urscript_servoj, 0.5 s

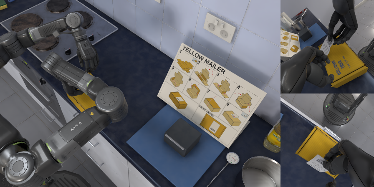R joints 102 15 -92 109 84 -94 -78, 426 -26 166, 80 -16 -57, -57 5 -82, 0, tips 15 42 123, 20 53 125, 4 52 125, -12 48 122, -27 50 109. L joints 84 21 -67 62 111 -94 -54, 502 67 161, -16 3 -99, 20 98 0, 33, tips 15 -23 124, 21 -71 125, 4 -71 125, -12 -72 122, -27 -73 109. Torso joints 345. Base. Camera -13 -681 1108, 47 38 -80, 63 -78 1
servoj([1.7839, 0.2699, -1.6003, 1.9070, 1.4655, -1.6410, -1.3618]) # right
rq_move(255) # right
set_thumb([0.015, 0.042, 0.123]) # right
set_index([0.020, 0.053, 0.125]) # right
set_middle([0.004, 0.052, 0.125]) # right
set_ring([-0.012, 0.048, 0.122]) # right
set_little([-0.027, 0.050, 0.109]) # right
servoj([1.4658, 0.3660, -1.1694, 1.0852, 1.9404, -1.6348, -0.9486]) # left
rq_move(167) # left
set_thumb([0.015, -0.023, 0.124]) # left
set_index([0.021, -0.071, 0.125]) # left
set_middle([0.004, -0.071, 0.125]) # left
set_ring([-0.012, -0.072, 0.122]) # left
set_little([-0.027, -0.073, 0.109]) # left
set_torso([0.345])
set_base([0.000, 0.000, 0.0000])

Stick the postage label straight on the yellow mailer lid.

servoj([1.7110, 0.2386, -1.6770, 1.9552, 1.3744, -1.6162, -1.2756]) # right
set_thumb([0.015, 0.055, 0.118]) # right
set_index([0.020, 0.044, 0.122]) # right
set_middle([0.004, 0.048, 0.122]) # right
servoj([1.4187, 0.2085, -1.2293, 1.1354, 1.8448, -1.4495, -0.8423]) # left
rq_move(164) # left
set_index([0.021, -0.072, 0.125]) # left
set_middle([0.004, -0.072, 0.125]) # left
set_ring([-0.012, -0.073, 0.122]) # left
set_little([-0.027, -0.074, 0.109]) # left
set_base([0.000, 0.000, 0.0002])
